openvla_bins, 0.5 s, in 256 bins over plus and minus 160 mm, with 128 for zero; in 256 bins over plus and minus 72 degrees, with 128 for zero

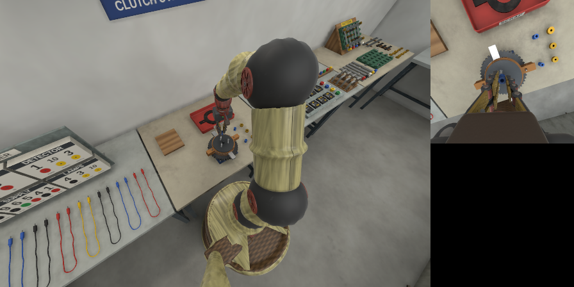R 37 -73 865, 1 53 85, 96 -23 14, 16. Camera 880, 0 -53 -85

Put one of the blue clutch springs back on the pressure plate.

126 131 131 128 128 129 22
